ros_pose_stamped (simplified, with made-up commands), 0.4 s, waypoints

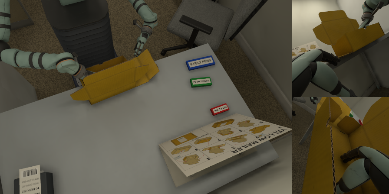R 468 -42 814, 2 2 -100, 55 83 3, 81, tips 13 -10 103, 17 89 104, 3 88 106. L 341 220 775, 37 -61 -70, -75 26 -61, 81, tips 13 11 103, 18 -89 104, 4 -89 106. Base. Camera 958 -45 1760, -32 20 -93, 39 92 6
right_pose: {position: {x: 0.4683, y: -0.0422, z: 0.8135}, orientation: {x: 0.287, y: 0.958, z: 0.012, w: 0.009}}
right_gripper: {position: 0.0806}
right_thumb: {thumb_x: 0.0129, thumb_y: -0.0103, thumb_z: 0.1033}
right_index: {index_x: 0.0175, index_y: 0.0893, index_z: 0.1041}
right_middle: {middle_x: 0.0034, middle_y: 0.0879, middle_z: 0.1056}
left_pose: {position: {x: 0.3413, y: 0.2200, z: 0.7751}, orientation: {x: -0.473, y: 0.793, z: -0.385, w: 0.001}}
left_gripper: {position: 0.0806}
left_thumb: {thumb_x: 0.0129, thumb_y: 0.0106, thumb_z: 0.1032}
left_index: {index_x: 0.0183, index_y: -0.0889, index_z: 0.1043}
left_middle: {middle_x: 0.0036, middle_y: -0.0892, middle_z: 0.1056}
base: {forward: 0.0000, left: 0.0000, turn_left: 0.000}

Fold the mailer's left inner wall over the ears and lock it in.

right_pose: {position: {x: 0.4685, y: -0.0416, z: 0.8017}, orientation: {x: 0.286, y: 0.958, z: -0.009, w: -0.003}}
right_gripper: {position: 0.0804}
right_thumb: {thumb_x: 0.0126, thumb_y: -0.0114, thumb_z: 0.1033}
right_index: {index_x: 0.0174, index_y: 0.0894, index_z: 0.1042}
right_middle: {middle_x: 0.0034, middle_y: 0.0977, middle_z: 0.1047}
left_pose: {position: {x: 0.3890, y: 0.2190, z: 0.7807}, orientation: {x: -0.473, y: 0.793, z: -0.383, w: 0.000}}
left_thumb: {thumb_x: 0.0124, thumb_y: 0.0099, thumb_z: 0.1036}
left_index: {index_x: 0.0185, index_y: -0.0893, index_z: 0.1041}
left_middle: {middle_x: 0.0034, middle_y: -0.0897, middle_z: 0.1054}
base: {forward: 0.0003, left: 0.0000, turn_left: 0.000}
